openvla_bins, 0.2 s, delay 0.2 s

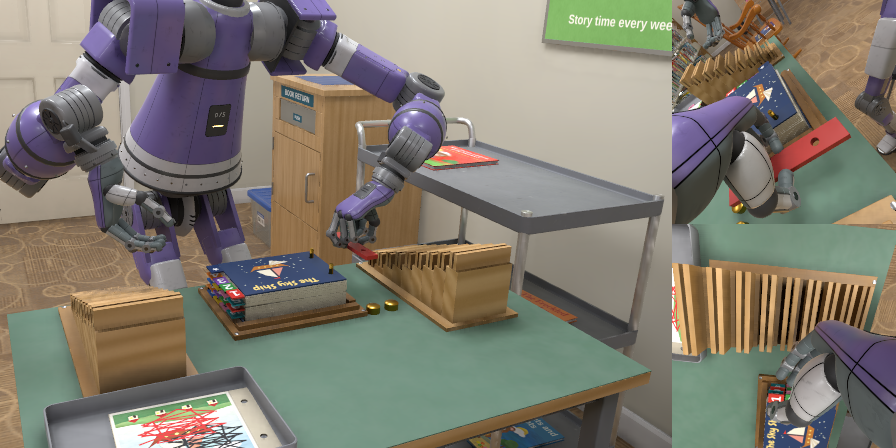R -273 13 1069, 89 45 10, -46 84 30, 28, tips 15 26 125, 21 68 126, 4 69 125, -12 69 121. L 33 49 1346, -4 95 32, 88 -12 46, 12, tips 17 -28 107, 17 -65 108, 7 -45 63, -10 -42 56. Base. Camera 538, 4 -95 -31

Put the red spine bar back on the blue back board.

128 128 128 128 128 128 75 128 128 128 128 128 128 128 128 128 128 128 128 107 134 103 128 128 128 0 128 128 128 128 128 128 128 128 128 128 128 128 128 128 128
